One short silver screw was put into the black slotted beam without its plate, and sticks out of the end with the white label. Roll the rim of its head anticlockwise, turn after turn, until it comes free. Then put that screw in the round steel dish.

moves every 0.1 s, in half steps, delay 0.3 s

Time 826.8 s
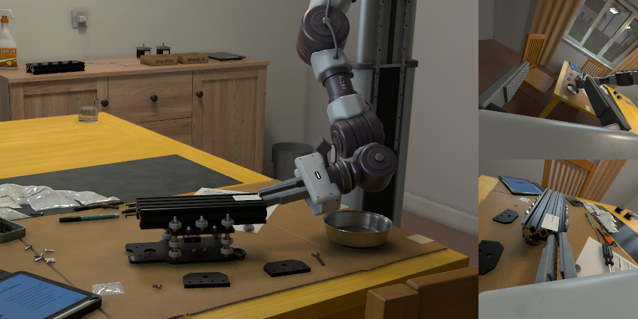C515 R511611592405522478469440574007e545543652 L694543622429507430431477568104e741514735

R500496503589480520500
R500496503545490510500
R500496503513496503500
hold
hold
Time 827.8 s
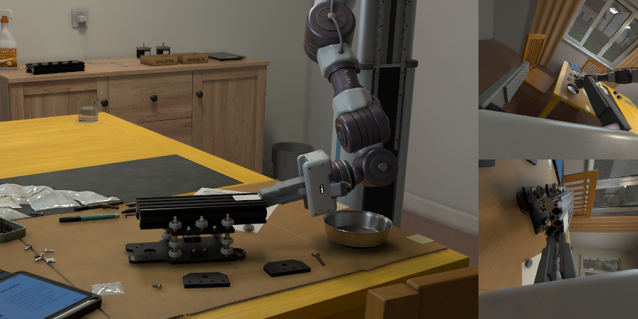C515 R511611592405523478481404480007e548541649 L694543622429507430431477568104e741514735

R499498502431516484500
R499498502401524477500
R499498504387526474500
R499498504386526473500
R500498503387526474500
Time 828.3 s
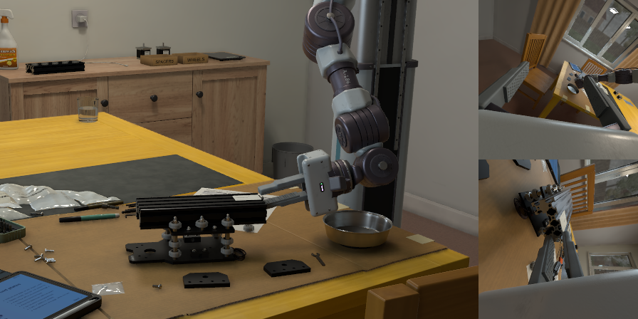C515 R511611592405523478476403502017e546541649 L694543622429507430431477568104e741514735

R499498502386528473500
R502498501386526473500
R499496502387526474500
R500498503387526474500
R500498503386528473500e537520511
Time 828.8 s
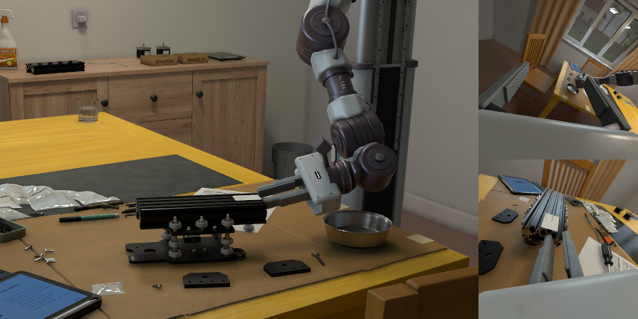C515 R511611592405523478470457585017e545543652 L694543622429507430431477568104e741514735

R500498503386526473500
R500496503387526474500
R499496502385528475500
R500498503411522480490
R500498503456510491500
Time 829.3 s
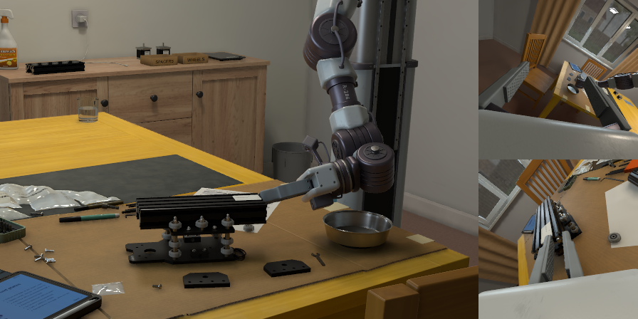C515 R511611592405523478493553585017e549547655 L694543622429507430431477568104e741514735

R500498503513496503500
R499496502567484515500
R499496502601476524500
R499496502614472527500
R499496502614472527500
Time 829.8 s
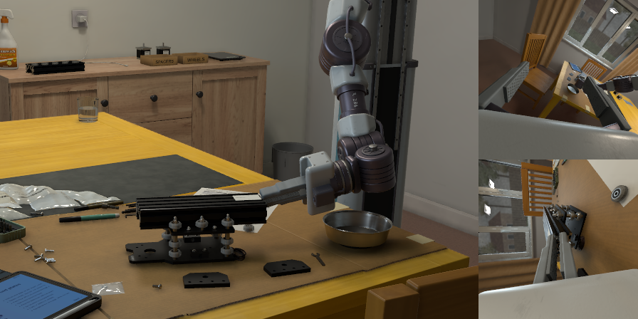C515 R511611592405523478511589544008e556550657 L694543622429507430431477568104e741514735

R499496502614472527500
R499496502614472527500
R499496502613474526500
R500496503613474526500
R500498503611474527500
